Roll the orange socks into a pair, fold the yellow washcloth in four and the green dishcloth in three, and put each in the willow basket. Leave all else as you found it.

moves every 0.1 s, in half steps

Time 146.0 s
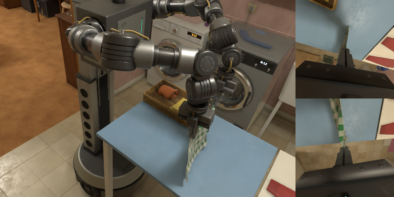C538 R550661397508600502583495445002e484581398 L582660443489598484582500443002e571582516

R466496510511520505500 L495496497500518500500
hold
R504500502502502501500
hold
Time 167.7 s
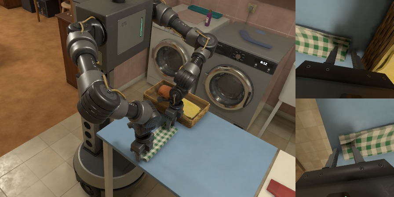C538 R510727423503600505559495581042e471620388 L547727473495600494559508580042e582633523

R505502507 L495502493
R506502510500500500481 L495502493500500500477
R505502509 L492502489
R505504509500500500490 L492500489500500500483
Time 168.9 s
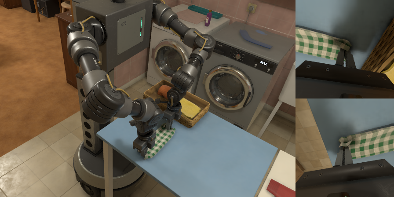C538 R513727426503600504558495581004e475621389 L545726470495600493559509581004e580633520

L500502500
hold
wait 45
R498498499 L502500501
R499470497 L504472502
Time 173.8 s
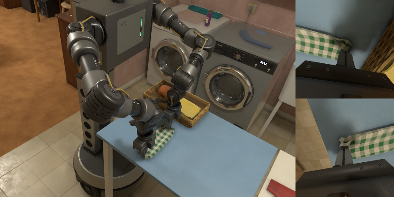C538 R513726426503600504558495581003e475621389 L545726470495600493559509581003e580633521

R497442496e492454494 L505444504
R499444497e495452496 L503448504
Re500476500 L500472504
hold
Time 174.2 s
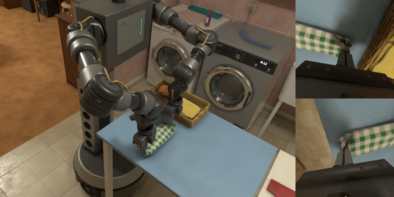C538 R512718426503600504558494581003e474614388 L545718471495600493559509581003e582627521

hold
hold
hold
hold
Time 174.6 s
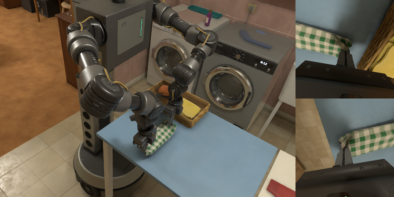C538 R513719426503600505558494581003e474614388 L545718470495600493559508581003e582627521

R522454504500480500500 L490454526504480497500e507458499
R546412511500460500500 L480414550505460494500e509408495
R565398523500444500500 L473400569506446492500
R568420539500440500500 L468422580509442491500e491392487
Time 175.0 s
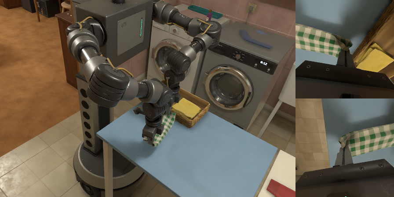C538 R521705428502600505536494593003e478605390 L541705479500600495537505593003e583615520

R575446556502438501500 L464446583511438492500e478404481
R585462568502436501500 L466462584511436492500e468416475
R592474580500434500500 L463474584511434492500e467438477
R600478591500434500500 L465478585511432492500e467446477
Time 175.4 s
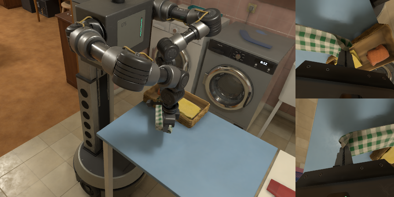C538 R537698441499600506495494600003e495598400 L535697494507600502497498600003e578600517

R599486597500434500500 L468486584511432492500e468466478
R599490599500436500500 L472490580510434489500
R593500605500442500500 L479500576509440491500
R588506612503448499500 L484506570508448493500
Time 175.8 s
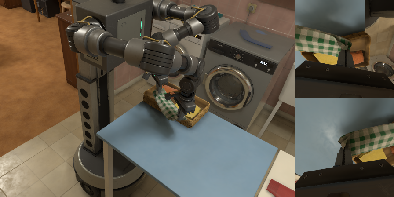C538 R555696460496600506457493590003e514597419 L530696509511599511457495590003e573596513

R585516623503452499500 L490516571507452495500
R578522627501456498500 L494522568507456495500
R566528621498456499500 L497528561507456495500
R553530601499458497500 L498530550507456495500
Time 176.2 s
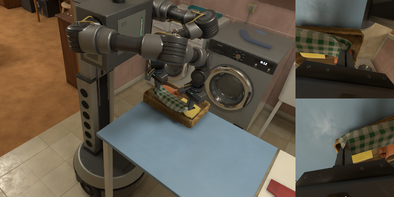C538 R569701483494600505432492573003e529601443 L530700521510598518433494574003e574601513

R532532567501466498500 L499534533507466495500
R516534535501478498500 L499536520504478495500
R507538512e507536517 L501542512503490499500
R504542506e504542511 L501546507
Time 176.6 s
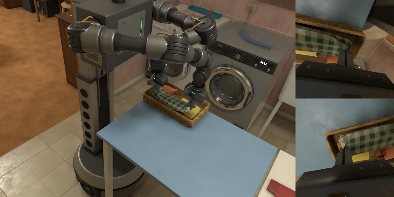C538 R572707490494600505423492564003e533606455 L530708525510597521423494564003e575608513

R504546506e505544509 L501556507
R504548506e502544510 L502560505500500500500
R501554503e501552507 L500566504
R500554500e499552506 L499564502
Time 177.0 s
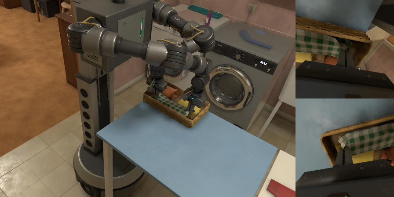C538 R573717491494600505423492564003e533615457 L530719526510597522423493563003e575619513

R501536498e501532507 L500544500
Re497514501 L500520500
hold
R500500500500498500500
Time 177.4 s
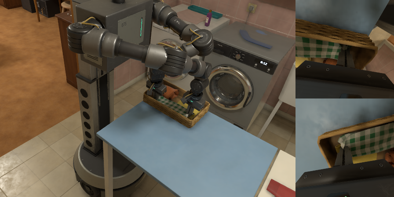C538 R573720491494600505423493564003e533620457 L530723526510597521423494564003e575624514

hold
hold
R500500500
R500500500498500499515 L497500501500500500515
